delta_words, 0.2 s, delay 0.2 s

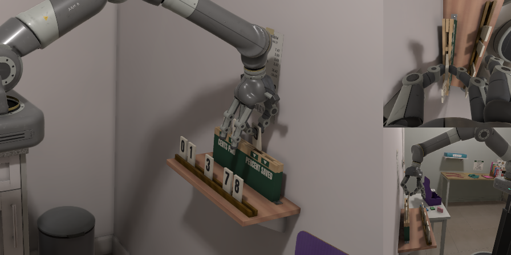R 225 637 1752, 13 97 21, -86 22 -46, 2, tips 0 -15 175, 30 95 176, 0 11 177, -30 95 176. Camera 1734, 2 35 94, 100 -6 0

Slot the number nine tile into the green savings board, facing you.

R left 1 down 7 near 1 tipaway 2 cw 1 tipright 3 close 2t500505498i500500500m500491496r500500500
